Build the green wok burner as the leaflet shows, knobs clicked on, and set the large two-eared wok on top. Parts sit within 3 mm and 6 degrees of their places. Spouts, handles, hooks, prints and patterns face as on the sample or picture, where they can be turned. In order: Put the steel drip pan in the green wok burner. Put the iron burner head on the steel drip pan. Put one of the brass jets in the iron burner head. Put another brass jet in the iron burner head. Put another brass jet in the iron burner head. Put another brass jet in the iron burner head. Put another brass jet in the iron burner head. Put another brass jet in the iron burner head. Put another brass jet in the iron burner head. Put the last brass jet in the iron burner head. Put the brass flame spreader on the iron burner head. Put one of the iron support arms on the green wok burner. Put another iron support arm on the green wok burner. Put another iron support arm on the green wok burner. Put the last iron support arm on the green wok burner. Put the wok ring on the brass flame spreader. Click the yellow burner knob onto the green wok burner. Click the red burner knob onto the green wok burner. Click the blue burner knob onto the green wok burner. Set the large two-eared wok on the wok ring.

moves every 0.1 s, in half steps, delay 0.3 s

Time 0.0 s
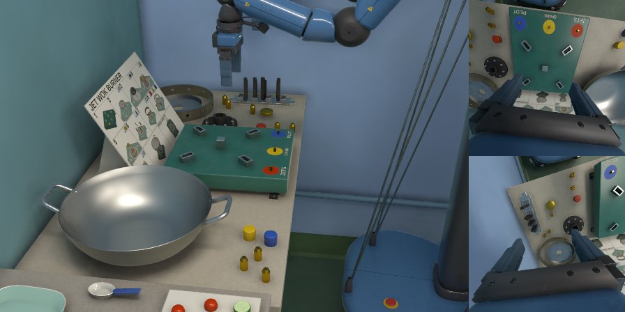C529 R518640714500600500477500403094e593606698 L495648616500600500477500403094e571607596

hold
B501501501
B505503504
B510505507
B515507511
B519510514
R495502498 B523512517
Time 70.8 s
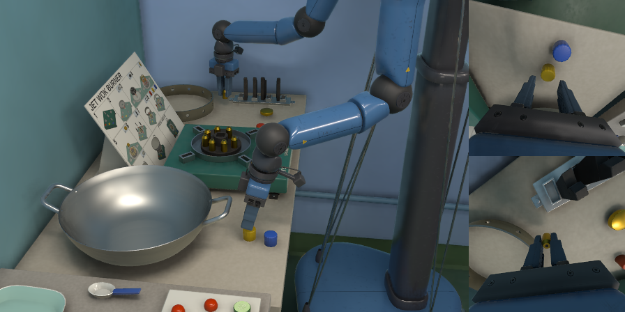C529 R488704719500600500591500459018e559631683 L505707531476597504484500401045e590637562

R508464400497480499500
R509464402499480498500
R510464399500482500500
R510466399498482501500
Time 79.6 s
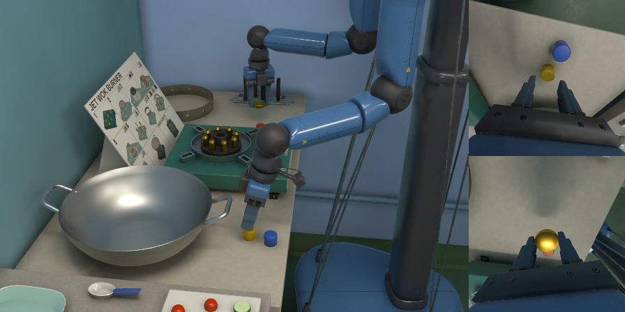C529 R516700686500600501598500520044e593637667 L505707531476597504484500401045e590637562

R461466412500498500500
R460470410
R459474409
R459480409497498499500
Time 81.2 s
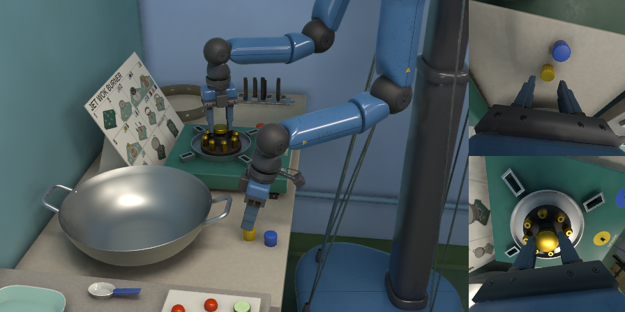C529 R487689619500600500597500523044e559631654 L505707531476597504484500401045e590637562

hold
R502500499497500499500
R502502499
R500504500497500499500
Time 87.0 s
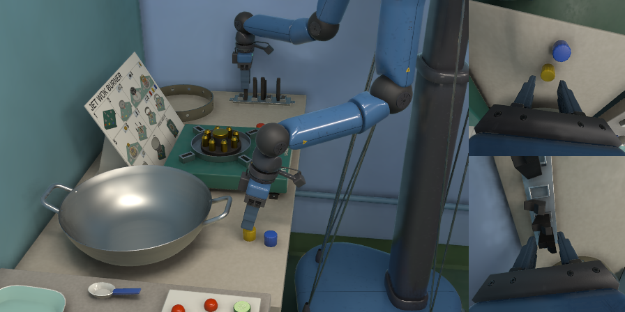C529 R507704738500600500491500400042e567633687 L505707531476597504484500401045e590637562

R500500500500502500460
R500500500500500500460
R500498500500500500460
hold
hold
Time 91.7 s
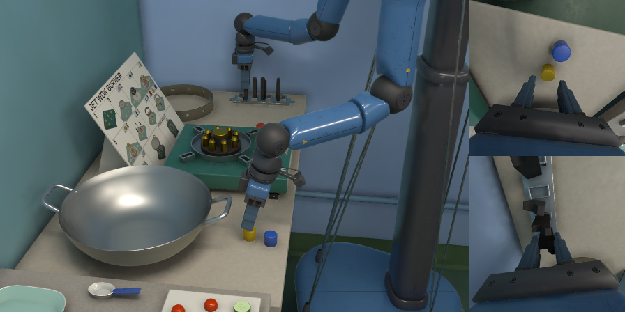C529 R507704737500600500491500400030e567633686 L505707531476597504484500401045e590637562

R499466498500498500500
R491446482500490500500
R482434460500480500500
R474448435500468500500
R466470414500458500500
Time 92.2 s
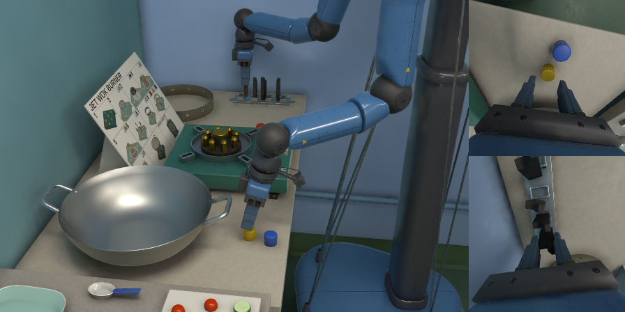C529 R506699737500600500492500400030e567633686 L505707531476597504484500401045e590637562

R460484406500454500500
R459490404498452501500
R459490404498452501500
R459490404500452500500
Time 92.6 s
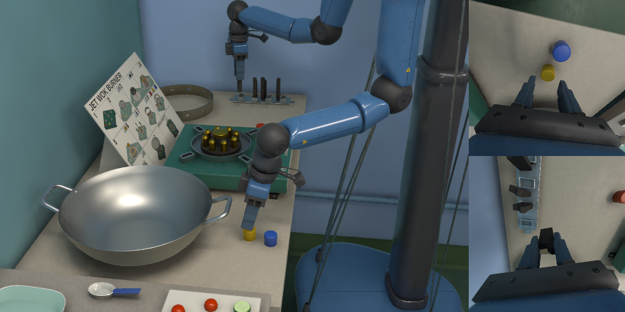C529 R500689721500600501519501402030e569634681 L505707531476597504484500401045e590637562

R459490404500452500500
R459490404498452501500
R459490404498452501500
R459488404500452500500
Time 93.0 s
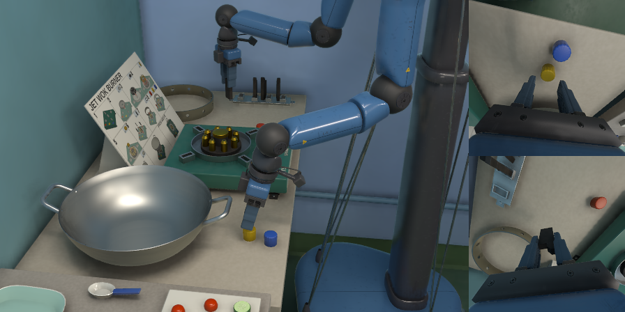C529 R491688700500600501554501416030e567635675 L505707531476597504484500401045e590637562

R459488404500452500500
R461490403498454501500
R459490404498454501500
R459488404500452500500
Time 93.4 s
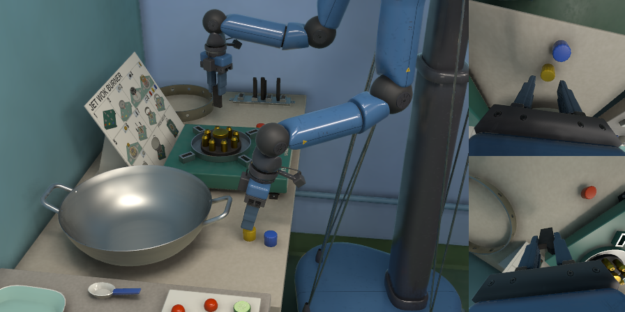C529 R482685678500600501581501441030e562634671 L505707531476597504484500401045e590637562

R464488404500452500500
R467488402498452501500
R471488401498452501500
R473488400500452500500
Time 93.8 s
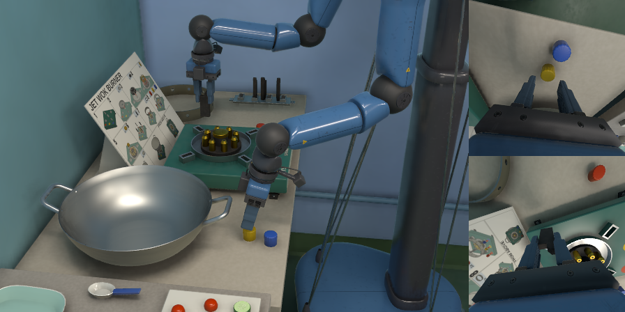C529 R473683656500600501597500475030e554630665 L505707531476597504484500401045e590637562

R479490399500454500500
R483488399498454501500
R485488398498454501500
R488490399500454500500
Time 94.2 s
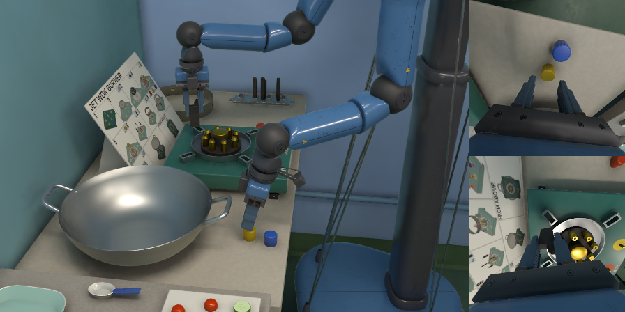C529 R466681634500600501599500512030e545625657 L505707531476597504484500401045e590637562

R491498406500456500500
R493506419500464500500
R498520450498478501500
R499526480498490501500
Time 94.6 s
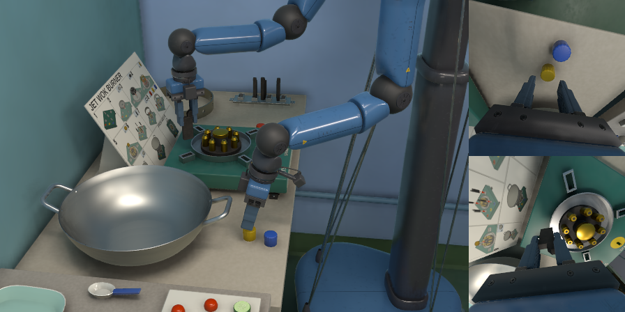C529 R463680611500600501589500546030e537618646 L505707531476597504484500401045e591637562

R501518497
hold
hold
R501498502
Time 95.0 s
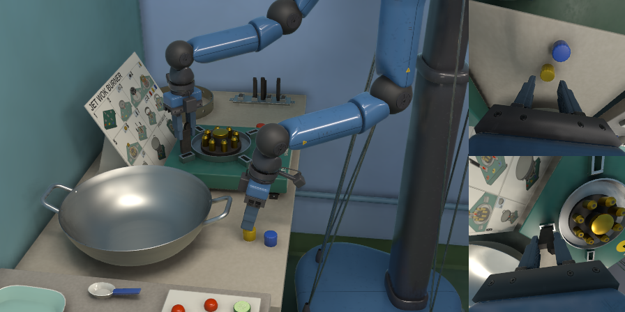C529 R463685601500600500581500559030e533612639 L505707531476597504484500401045e591637562

hold
R501502502500502500500
R501504502
R501506502
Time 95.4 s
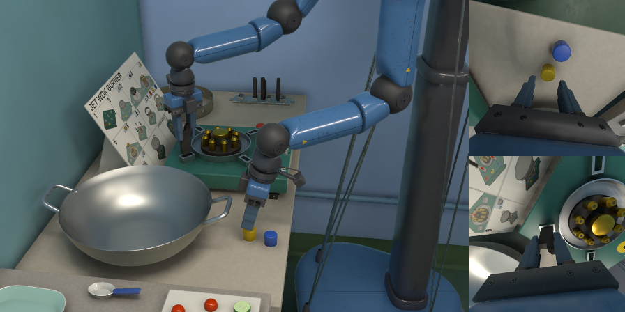C529 R463685602499600500581501559030e533612639 L505707531476597504484500401045e590637562

R503508501
R503510501
R500510500
R500510500502500499500
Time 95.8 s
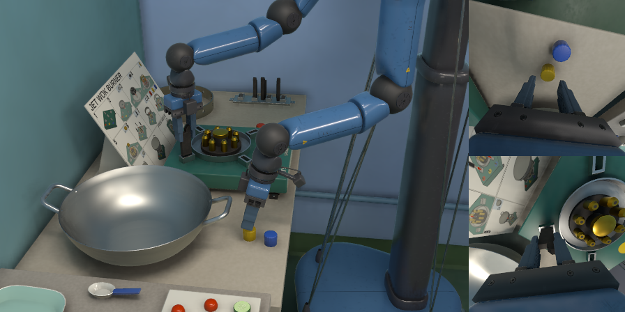C529 R463686602500600500581500558030e533612639 L505707531476597504484500401045e590637562

R500508500
R500508500
R500508500
R500510500
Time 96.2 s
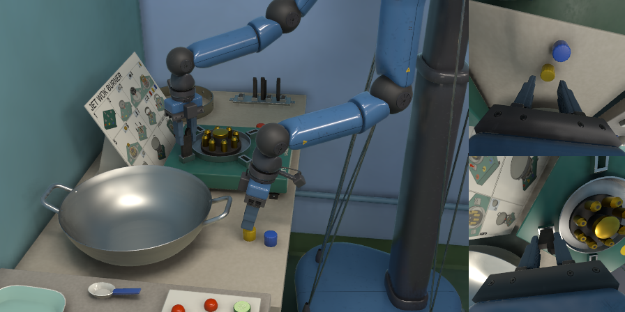C529 R463689602500600501581500558030e532611638 L505707531476597504484500401045e590637562

hold
hold
R501502502500500500510
R501502502500500500508
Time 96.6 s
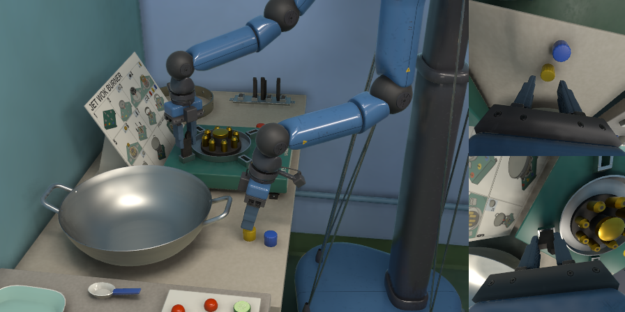C529 R463691602500600500581500558030e531610637 L505707531476597504484500401045e590637562

hold
hold
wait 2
R500496500
R502484499
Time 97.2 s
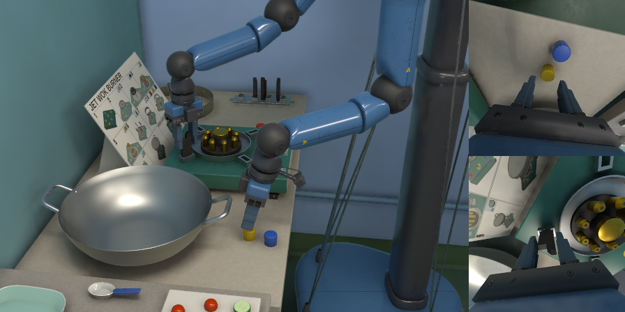C529 R463692602500600500581500558038e531610638 L505707531476597504484500401045e590637562

R502470499
R504452507500504500500
R510436520500510500500
R526452548500522500500
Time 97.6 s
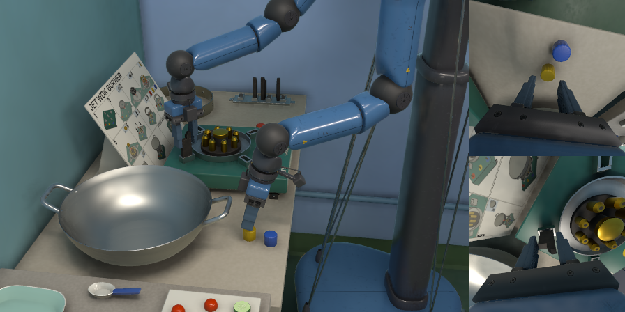C529 R463690602500600500581500558038e531610638 L505707531476597504484500401045e590637562

R542482575499534498505
R552498591499542498500
R552502592500544500500
R551504593500544500500
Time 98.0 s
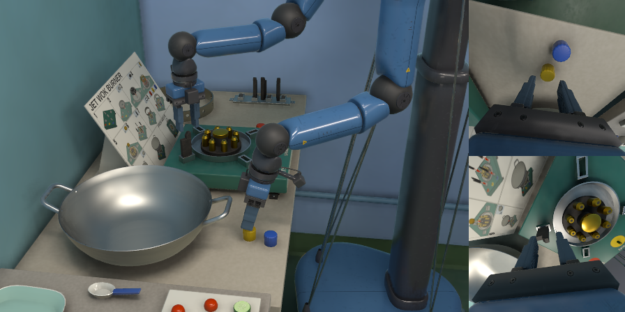C529 R466679607500600500586500551038e537617643 L505707531476597504484500401045e590637562

R550504591502544499500
R552504591502544499500
R552504591499544498500
R550504591499542498500
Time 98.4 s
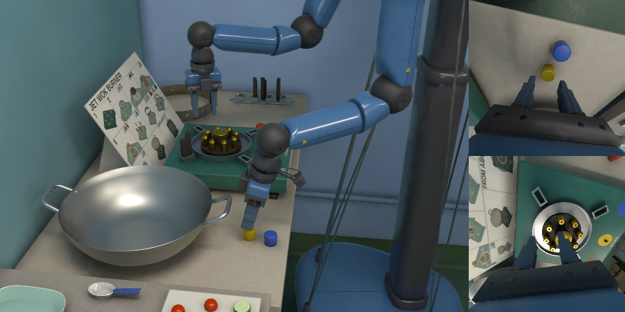C529 R477679627499600499598501520043e552629655 L505707531476597504484500401045e590637562

R550504591502542499500
R552504591502542499500
R551502589502542499500
R549502590502544499500
